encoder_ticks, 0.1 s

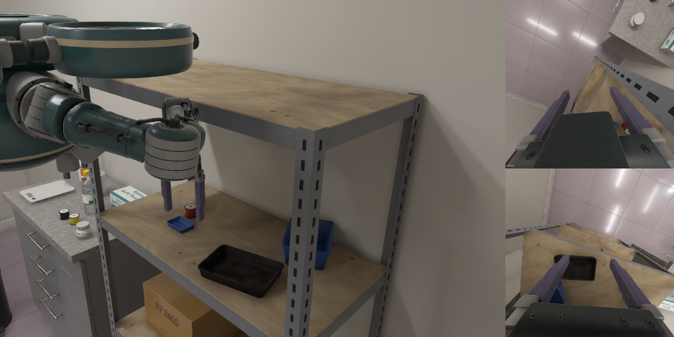R joints 62 76 -67 135 82 -91 44, 241 -251 261, 2 1 -100, -24 97 0, 80. L joints 19 76 -34 133 -110 88 -10, 227 277 209, 0 0 -100, 85 52 0, 80. Torso joints 990. Camera -254 -924 699, 68 63 -37, 69 -72 2
2757,2913,1291,3585,2983,1012,2544,80,2261,2915,1661,3556,801,3051,1938,80,990

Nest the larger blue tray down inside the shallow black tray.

2765,2914,1295,3587,2993,1005,2545,80,2265,2918,1670,3561,812,3059,1940,80,963
